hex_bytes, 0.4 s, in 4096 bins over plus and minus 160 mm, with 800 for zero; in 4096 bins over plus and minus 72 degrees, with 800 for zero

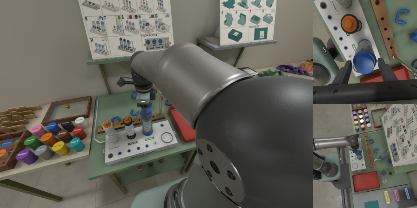R -48 395 375, 0 100 0, 3 0 100, 58. Base. Camera 604, 0 69 73, 100 0 0

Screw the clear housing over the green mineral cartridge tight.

8008018008058032E7794800800800
